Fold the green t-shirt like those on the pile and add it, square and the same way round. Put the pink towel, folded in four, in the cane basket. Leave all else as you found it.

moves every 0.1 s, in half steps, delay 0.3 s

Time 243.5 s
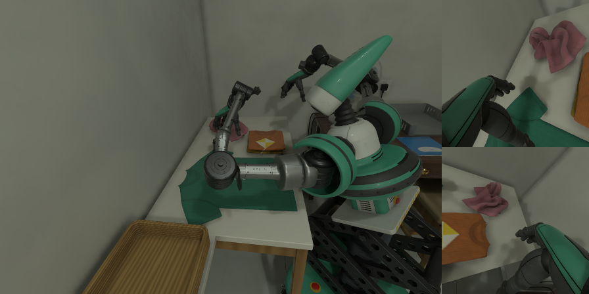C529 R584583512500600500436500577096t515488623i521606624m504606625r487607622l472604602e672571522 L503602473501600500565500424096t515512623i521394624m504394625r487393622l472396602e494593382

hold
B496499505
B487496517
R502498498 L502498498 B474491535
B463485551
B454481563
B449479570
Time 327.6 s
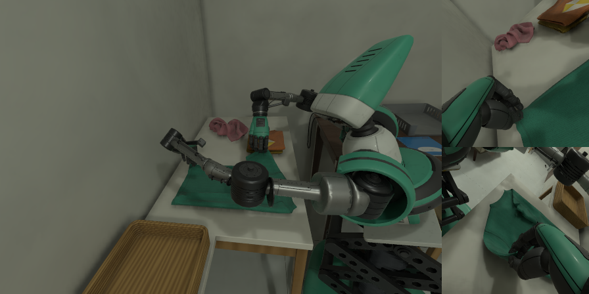C529 R537615449502599512482513402000t516543622i521557625m504554624r488553622l472554610e602588512 L461626448503599514483514403000t515460625i522447626m504450626r488453622l472450609e513592363

R489474439508500499500e460468454 L495490474510500499500
R489480437510500499500e460470450 L495492472510500499500
R489486437510500499500e464472450 L495492472510500499500
R490496435510500499500e464478448 L497502472508500497500
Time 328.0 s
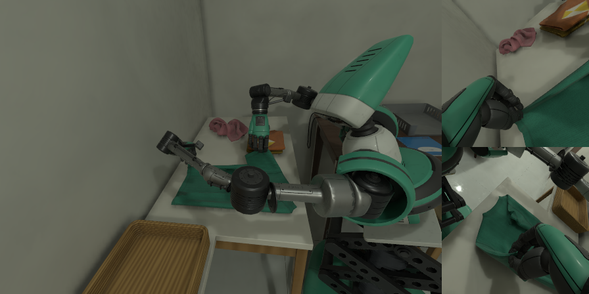C529 R535609439503598518482518403000t516543622i521557625m504554624r488553622l472554610e595582505 L460624444504598520483520404000t515460625i522447626m504450626r488453622l472450609e513593357

R488504435508500499500e468482449 L495502474508502497500
R490514435508500499500e468490449 L497506472508502497500
R489522437508500499500e468492447 L495506472510500499500
R489528437510500499500e469494445 L495508474510500499500
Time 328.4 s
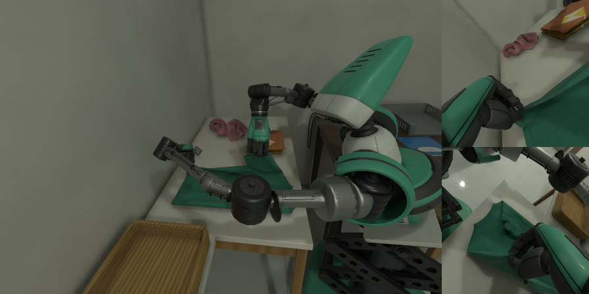C529 R533606426505597525483525405000t516543622i521557625m504554624r488553622l472554610e587576495 L459623438504596526483527405000t515460625i522447626m504450626r488453622l472450609e513594351

R491530441508500499500e474496449 L495512474510500497500
R492530447508500499500e478498452 L495510476508500497500
R492534453508500499500e480494450 L497512478508500497500
R493536455508500499500e482496452 L498512482506500499500
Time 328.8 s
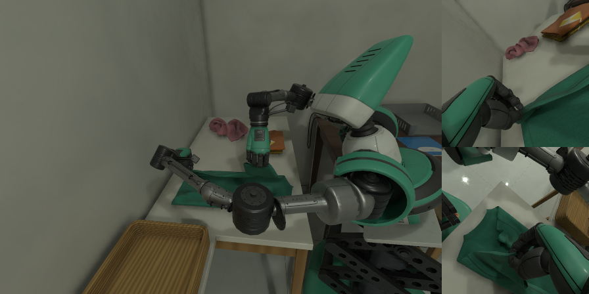C529 R531610413506595531483532407000t516543622i521557625m504554623r488553622l472554610e581574484 L458624433505595532483533407000t515459625i522447626m504450626r488453622l472450609e513597346

R493538459506500499500e485502459 L498516482506500499500
R494542464506500499500e484510464 L498516484506500499500
R497542470506500499500e486512469 L496516486506500499500
R497536476506500499500e489510473 L497512490506500499500
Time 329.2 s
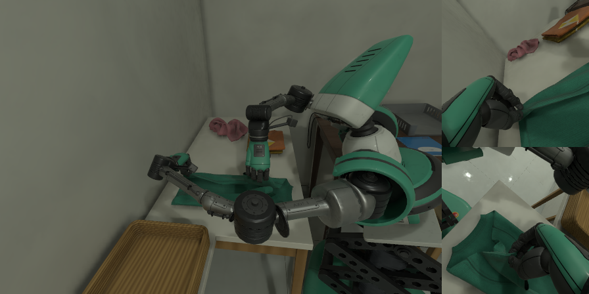C529 R529617403507593537483537409000t516543622i521557625m504554623r488553622l472554610e577573474 L457627429507593537484538409000t515459625i522447626m504450626r488453622l472450609e514600342

R498528482e492512481 L499512492
R499520490e495504489 L500508496
R500510496e497500494
Re498502498
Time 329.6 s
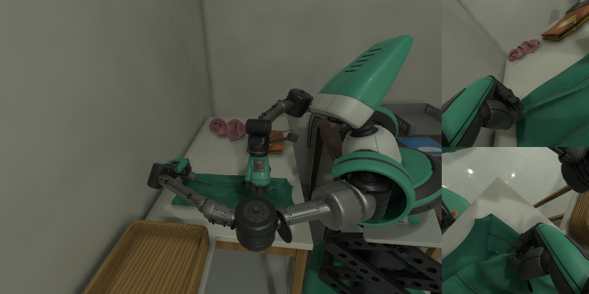C529 R528625397508591541484542410000t516543622i521557625m504554623r488553622l472554610e574575467 L457630426507591541484542411000t515459625i522446626m504450626r488453622l472450609e514602339

hold
R500498500500500500500
hold
R502500498502500500500 L502500498
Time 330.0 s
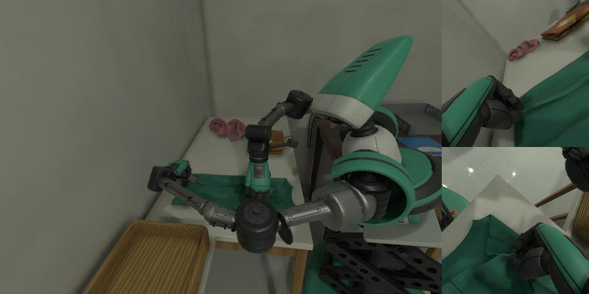C529 R528628396508591541484542411000t516543622i521557625m504554623r488553622l472554610e573576465 L457631426507591541484542411000t515459624i522446626m504450626r488453622l472450609e514603339

R501504492504500500500 L500500496502500500500
R498508486504500500500 L499500494506500499500
R498508482504498500500 L499500492
R498508484504500500500t501509497 L499500494504500500500t502482493
R499504490504500500500t500502499i500498499m500503501r500504500l500505500 L500500496t501491496i499505498m500499499r499494501l499495501
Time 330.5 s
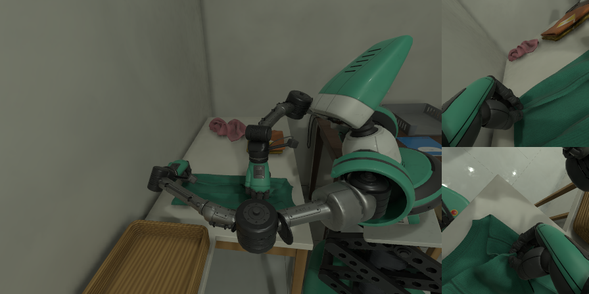C529 R528628395508590542484543411000t516543622i521557625m504554623r488553622l472554610e573576464 L457631426507591542484542411000t515459624i522446626m504450626r488453622l472450609e514603338

Rt500490501i500506500m500510501r500508500l500511500 Lt500506499i499492500m500489500r500487501l499489501
Rt499482503i500511501m500514502r500513500l500513500 Lt500515500i499485500m500486500r500483500l500482501
Rt499481503i500512501m500512501r500509500l500508500 Lt500518501i500482500m500486500r500484499
Rt499489502r500510500l500508500 Lt500513501i500490499m500490500r500489499
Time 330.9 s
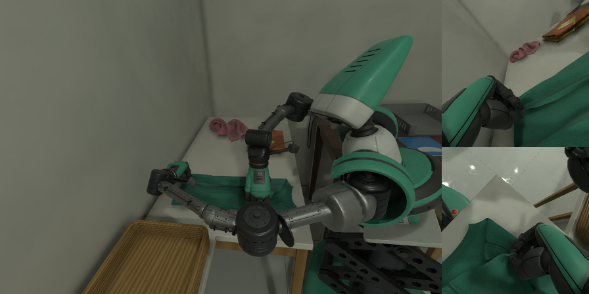C529 R527629392508589545484546412000t516543622i521557625m504554624r488553622l472555610e572577460 L456631424508589544484545412000t515459624i522446626m504449626r487452622l472450609e515604337

Rt500496500i500503500 Lt500505500l501494499
Rr500504500
hold
hold
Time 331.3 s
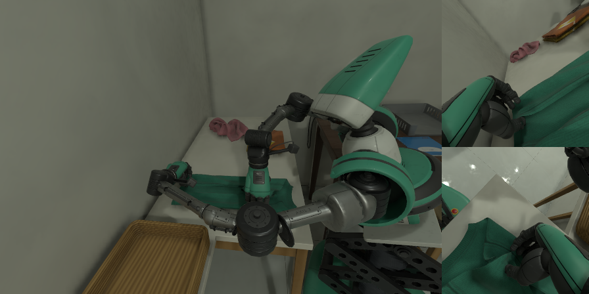C529 R527629392508589545484546413029t515525625i521569626m504568625r488565622l472567610e572577460 L456631424508589544484545412028t515475625i521430626m504434625r487433621l472432610e515604337

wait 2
R502496498 L502496498r500499500
R499494494498500500500t500499500i500501500m500501500r500501500l500501500 L501494494t500501500i500499500m500499500l500499500
R499488492496500500500 L499490488498498500500r500499500
R499486492494500501500t500498500i500502500m500502500r500502500l500502500 L496486484t500502500i500498500m500498500r500498500l500498500
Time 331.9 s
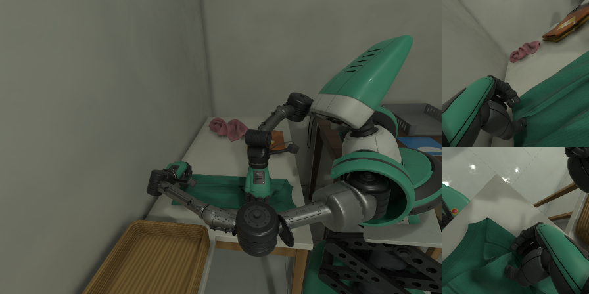C529 R527629392508589545484546413029t515525624i521569626m504569625r488569622l472571610e572577460 L456631424508589544484545412029t515476624i521431625m504431625r487431621l473429609e515604337

R499482494494500501500 L496482482496496500500
R500480498492500501500t500498500i500502500m500502500r500502500l500502500 L497480478494494501500t500502500i500498500m500498500r500498500l500498500
R500476504490504503500 L499478474492490501500
R503474510488508503500t500498500i500502500m500502500r500502500l500502500 L499474470490486501500t500502500i500498500m500498500r500498500l500498500
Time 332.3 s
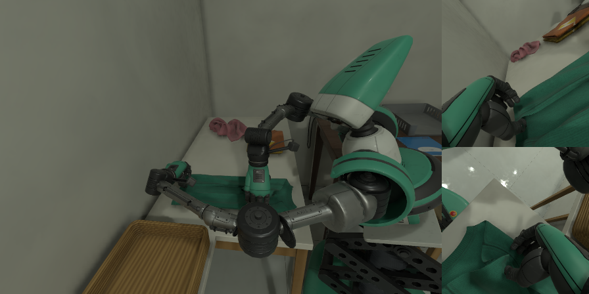C529 R527627391508590543484543411032t515524624i521571626m504570625r488571622l472573610e572577460 L456629422507590544485544412032t515477624i521429625m504430625r487429621l473427609e515603336

R502470518486514504500 L500472468488480501500
R503468524484520504500t500497500i500502500m500502500r500502500l500502500e516486550 L502468466486476502500t500502500i500498500m500498500r500498500l500498500
R501468530483524506500t500498500 L504468463484472500500
R502466534483526506500t500498500i500502500m500502500r500502500l500502500 L504466461482470500500t500502500m500498500r500498500l500498500
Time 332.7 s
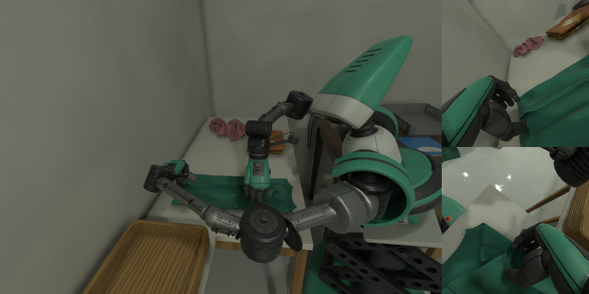C529 R527623392508593536480537409036t515522624i521573626m504573625r488573622l472575610e573576463 L455625416504592539492539408036t515478624i521427625m504428625r487427622l473425609e517601331

R502472538485528506500i500501500 L503474459482470500500i500499500
R501474540487528506500t500498500i500501500l500502500 L502474462484470500500t500502500m500498500l500498500
R503480540489528505500r500501500e532488553 L504476463486472498500m500499500l500499500
R505484542491528505500i500501500m500501500r500501500e536486552 L506478463488472497500i500499500m500499500r500499500l500499500
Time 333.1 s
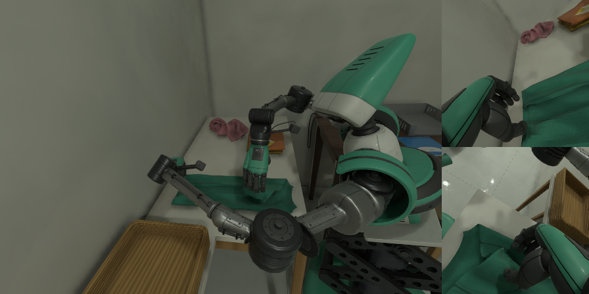C529 R527616397509597523464525410040t515520624i521575626m504575625r487575622l472576610e577574475 L456619408497596528511528405039t515480624i521426625m504426625r487425622l472423609e521596323

R505486546491528505500e538486550 L506482465489474495500t500501500
R504486550493528505500t501499500i500501500r500501500l500501500 L504482465489474495500t500501500i500499500m500499500l500499500
R504488556493528505500 L504482465490476497500i500499500
R505490562495530505500i500501500m500501500r500501500 L508484465492476497500t500501500i500499500m500499500r500499500l500499500
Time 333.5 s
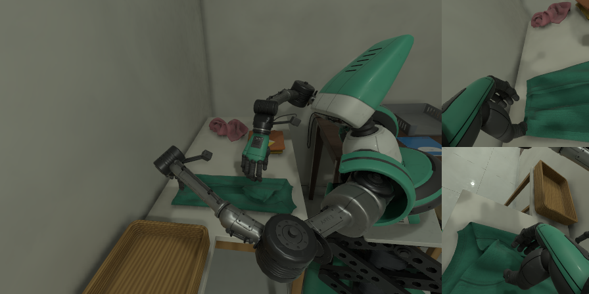C529 R528613405508599513446516418042t514518624i521575626m504576625r487576622l472578610e583572486 L456615400494598518530519407042t515482624i521425625m504424625r487424622l472422609e524593316

R506490568495532505500t500499500 L508486467492474497500
R506490572495532507500i500501500r500501500l501501500 L508486467491474495500t500501500i500499500m500499500l500499500
R509492575497532506500e558494546 L508486467491474495500
R509492581496534504500t500499500m500501500e561492541 L508488467491474495500r500499500l500499500
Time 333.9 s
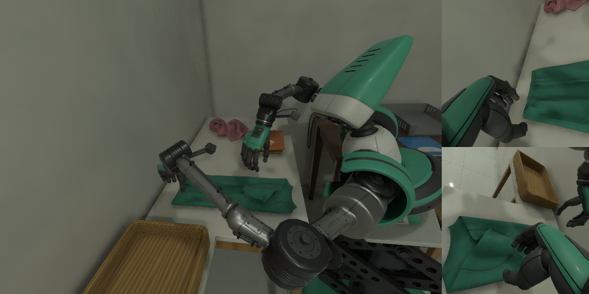C529 R528610417507600506429509430044t515517624i521576626m504576625r487577622l472579610e592570496 L458612393495599511547512412044t515482624i521424625m504423626r487423622l472421609e527592312

R508492586498536504500e563494539 L508490467494474497500
R508494586498536504500e561502537 L510492467494476497500t501501500
R507496582498532504500e556504532 L511492471494478497500
R507498576498530504500e551504526 L509494473495480495500
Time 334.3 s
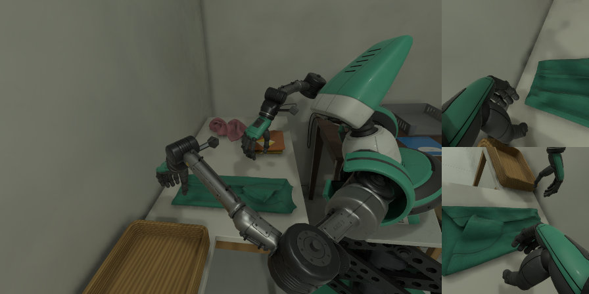C529 R530609432504600502415504448046t515517624i521577626m504577625r487578622l473580610e603569506 L459609386497600504562505422045t514483624i521423625m504423626r487423622l472420609e530592309

R505498562500524502500 L508496479498484496500
R505498544502518502500 L506498485498488498500
R503498522
hold
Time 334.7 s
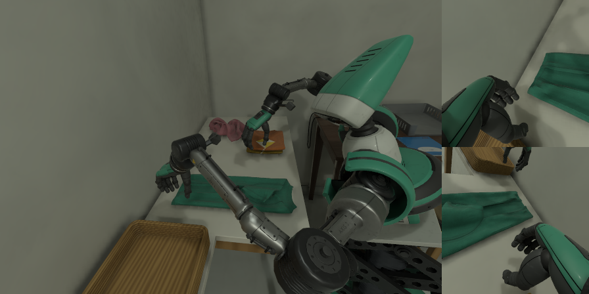C529 R531608449500600500405500469046t515516624i521577626m504578625r487578622l473580610e615570513 L461608380499600501574501432046t515484624i521423625m504423626r487422621l472420609e532592307

R500500500 L500500498
hold
hold
B499500504
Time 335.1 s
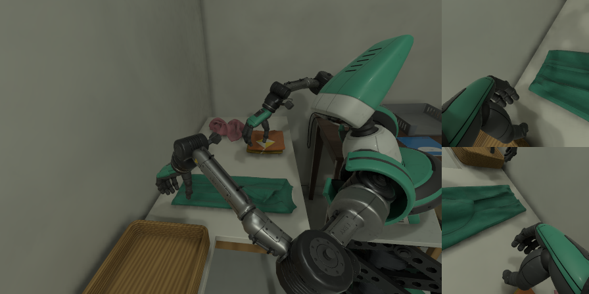C529 R531608453500600500403500474046t515516624i521577626m504578625r487578622l473580610e619570515 L462608379500600500576500435046t515484624i521423625m504423626r487422621l472420609e533592306

B496500517
B492501535
B488501552
B486502563
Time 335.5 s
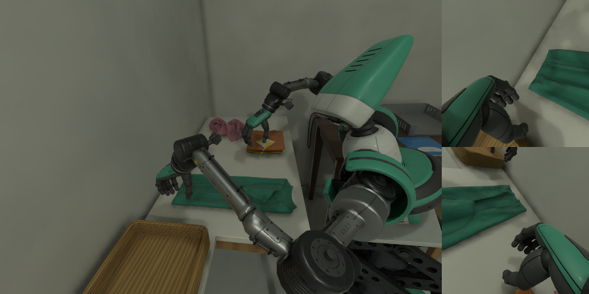C529 R531608452500600500404500473046t515516624i521577626m504578625r487578622l473580610e618570514 L462608378500600500577500436046t515484624i521423625m504423626r487422621l472420609e533592305

L502498498 B484501568
B484501568
B486501561
B489501549
